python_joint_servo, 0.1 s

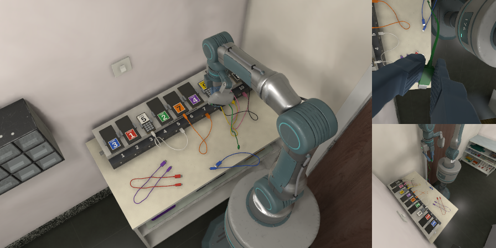R joints 3 -2 110 3 81 -76, 386 -3 1355, -16 6 -98, -94 29 17, 14. Torso joints 346. Base. Camera -120 429 2403, 42 -24 -88, -55 -84 -3
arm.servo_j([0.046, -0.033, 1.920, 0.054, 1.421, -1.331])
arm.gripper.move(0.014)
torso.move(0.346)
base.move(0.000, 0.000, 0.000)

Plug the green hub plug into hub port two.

arm.servo_j([0.046, -0.033, 1.920, 0.054, 1.420, -1.330])
arm.gripper.move(0.008)
